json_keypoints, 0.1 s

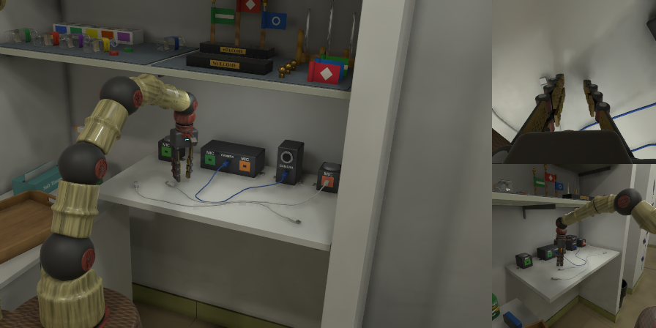R 716 -78 37, 7 6 -100, 68 -73 1, 34. Base. Camera -938 -603 770, 92 16 -37, 19 -98 5
{"arm": {"points": [707.6, -84.5, 156.5, 698.1, -58.1, 36.7, 734.6, -97.4, 37.2]}, "base": [0.0, 0.0, 0.000]}

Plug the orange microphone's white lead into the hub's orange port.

{"arm": {"points": [676.1, -73.2, 161.5, 662.0, -47.9, 42.0, 704.4, -80.8, 42.1]}, "base": [0.1, 0.2, 0.000]}
